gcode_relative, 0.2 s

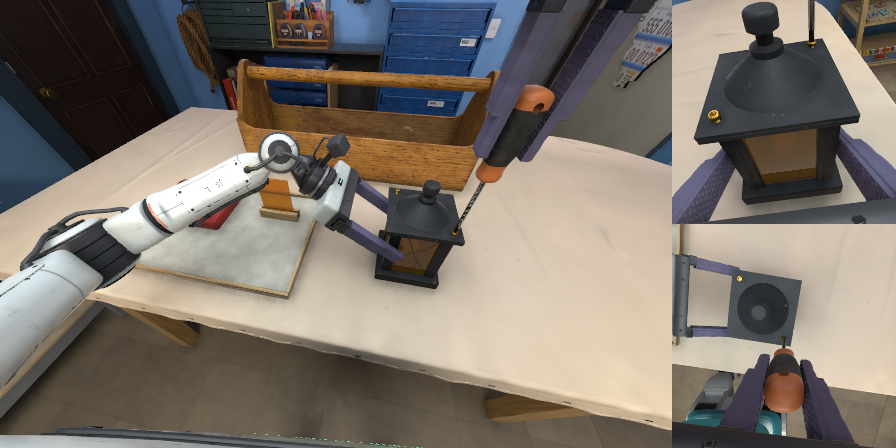R 394 -167 298, 0 -1 -100, -12 -99 1, 33. L 452 -93 83, -11 -82 -57, -99 14 0, 102. Base. Camera 150 5 417, 69 4 -72, 6 -100 0

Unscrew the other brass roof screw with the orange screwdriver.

T1 G91 G1 X0.4 Y-1.2 Z0.1 A0.3 B-0.3 C25.4 S0.2
T2 G91 G1 X0.0 Y0.0 Z0.0 A0.0 B0.0 C0.0 S88.0
